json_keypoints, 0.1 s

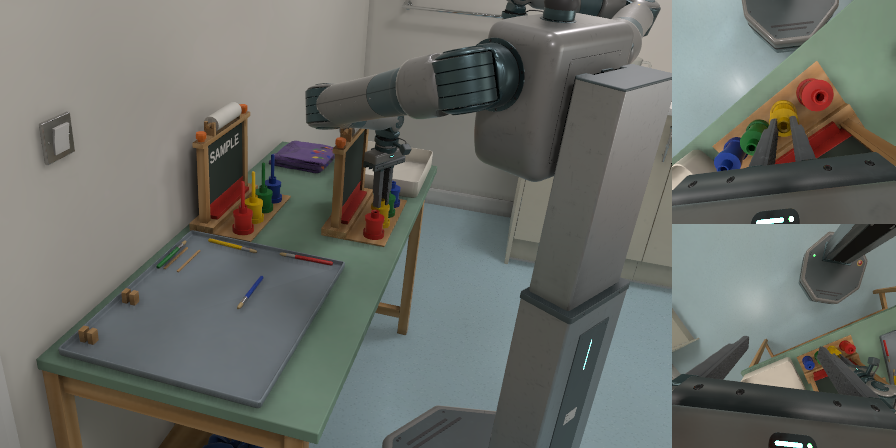R 424 -385 1189, 1 0 -100, 0 100 0, 128. L 568 -84 842, 0 0 -100, -5 100 0, 22. Base. Camera -676 1199 1671, 66 -59 -46, -64 -76 6
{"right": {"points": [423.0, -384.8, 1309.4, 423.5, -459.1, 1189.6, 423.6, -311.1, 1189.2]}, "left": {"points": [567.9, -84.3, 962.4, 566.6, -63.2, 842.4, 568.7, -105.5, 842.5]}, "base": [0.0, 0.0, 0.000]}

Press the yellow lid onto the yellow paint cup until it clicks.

{"right": {"points": [422.7, -384.5, 1309.6, 423.2, -458.8, 1189.8, 423.3, -310.8, 1189.4]}, "left": {"points": [565.9, -84.4, 956.9, 565.2, -74.2, 836.9, 566.2, -94.6, 836.9]}}
